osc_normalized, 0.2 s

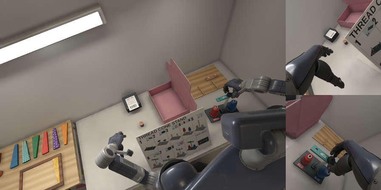R 376 -316 240, -1 0 -100, 100 1 -1, 31, tips 15 25 124, 24 71 125, 7 71 125, -10 40 66, -21 39 59. L 400 380 218, 0 0 -100, -90 43 0, 96, tips 15 12 123, 21 -106 124, 4 -106 125, -13 -107 122, -28 -104 102. Base. Camera 16 249 1151, 56 -10 -82, -41 -89 -18

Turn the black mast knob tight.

[-0.001, -0.004, 0.001, -0.004, -0.005, 0.364, 0.40, 0.004, -0.001, -0.003, 0.000, -0.006, 0.000, -0.006, 0.001, -0.003, 0.000, 0.000, 0.006, -0.003, 0.000, 0.004, 0.000, 0.000, 0.000, 0.000, 0.000, 0.000, -1.00, 0.000, 0.000, 0.000, 0.000, 0.000, 0.000, 0.000, 0.000, 0.000, 0.000, 0.000, 0.000, 0.000, 0.000, 0.000, 0.000, 0.000, 0.000]
